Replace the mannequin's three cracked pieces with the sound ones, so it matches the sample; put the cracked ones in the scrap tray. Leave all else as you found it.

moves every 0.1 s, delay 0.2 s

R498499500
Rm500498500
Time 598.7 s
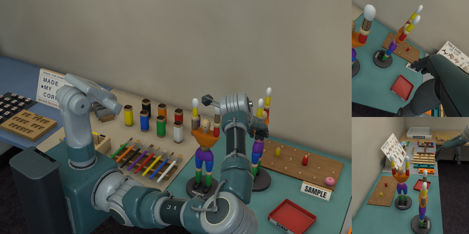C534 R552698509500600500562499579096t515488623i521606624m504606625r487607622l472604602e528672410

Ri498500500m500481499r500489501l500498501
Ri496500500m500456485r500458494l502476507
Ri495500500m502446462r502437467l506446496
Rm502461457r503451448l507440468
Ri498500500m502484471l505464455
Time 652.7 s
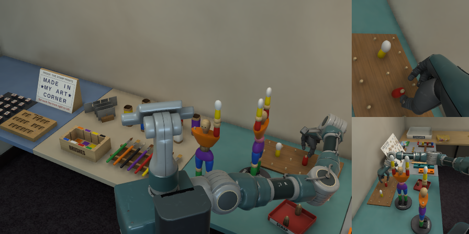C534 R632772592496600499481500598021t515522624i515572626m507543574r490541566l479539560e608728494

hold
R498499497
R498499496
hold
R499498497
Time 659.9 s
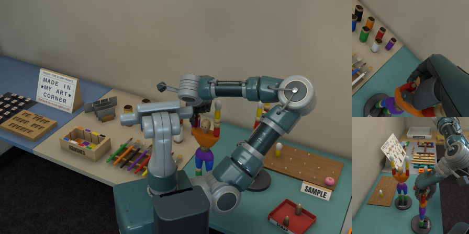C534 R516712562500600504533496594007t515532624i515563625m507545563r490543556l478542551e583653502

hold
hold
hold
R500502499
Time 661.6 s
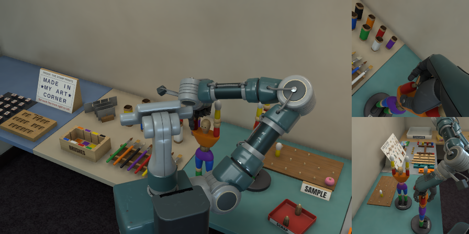C534 R516715562500600504533496594020t515523624i515571625m507544569r490541561l478541555e583653503

Rm500500501r500500502
Rm500500501
R499498498r500501501
R499495498r500501501l501499501
R499491498
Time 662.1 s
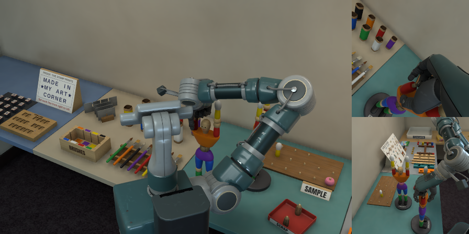C534 R516715562500600504533496594020t515522624i515572625m506543574r490539565l478540559e583653503

R500485499
R500479498t500499500i500501500
R500470497501499501500
R501462496501498504500
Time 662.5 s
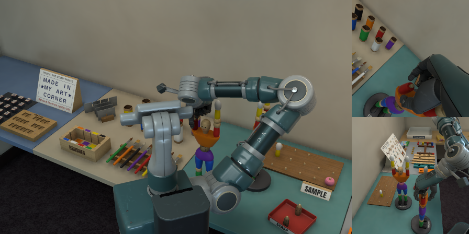C534 R516712562500600504533496594020t515522624i515572625m506543574r490540566l479539560e583652502

R506455494501497507500e519512486
R512452491502496509500e525519485
R518453487502495511500e529526484
R524457484502495513500e532533485
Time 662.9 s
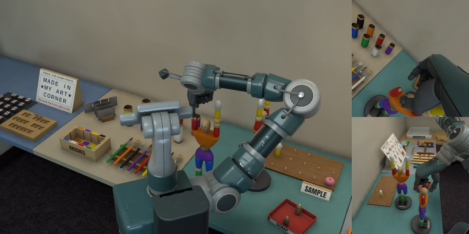C534 R517698561495600505531497595022t515522624i515573625m506543574r490540566l479539560e587653497

R532466481502495513500e535546489
R539477480502495513500
R540494483502495512500
R536510488502495510500
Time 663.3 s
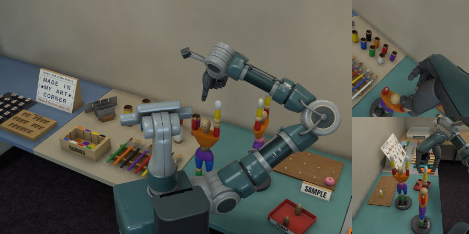C534 R527680555477597507524499597022t515522624i515573625m506543574r490540566l479539560e599666491

R523528495501496508500
R510538501500497506500
R497540503500498503500
R490533502
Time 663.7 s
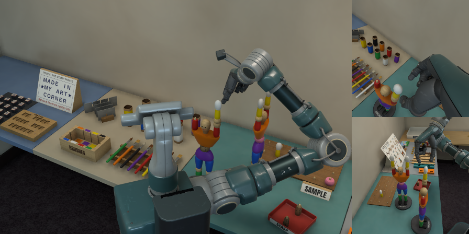C534 R541682550461592508518499598022t515522624i515573625m506543574r490540566l479539560e609695494

R491519500
R496506499500501500500
hold
hold
